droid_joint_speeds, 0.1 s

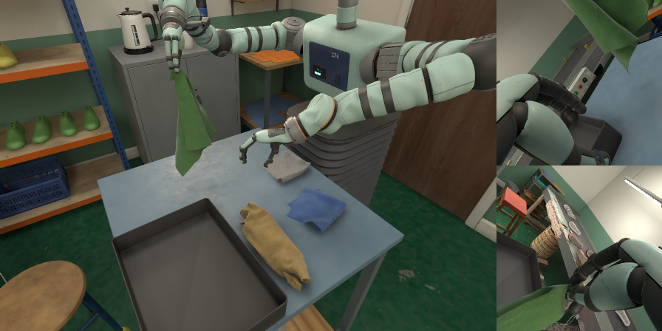R joints 92 31 -30 66 -125 80 145, 650 12 357, 20 32 -93, 49 79 37, 0, tips 13 43 103, 18 54 104, 4 33 102. L joints 110 86 -113 121 35 -23 84, 545 211 163, 30 -17 -94, -81 47 -34, 45, tips 13 -10 105, 18 -68 105, 3 -68 106. Torso joints 203. Base. Camera 854 686 576, -41 -68 -60, -85 52 -1

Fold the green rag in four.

[0.00, 0.00, 0.00, 0.00, 0.00, 0.00, 0.00, 1.00, 0.000, 0.000, 0.000, 0.000, 0.000, 0.000, 0.000, 0.000, 0.000, 0.00, 0.00, 0.00, 0.00, 0.00, 0.00, 0.00, 0.44, 0.000, 0.000, 0.000, 0.000, 0.000, 0.000, 0.000, 0.000, 0.000, 0.000, 0.000, 0.000, 0.00]
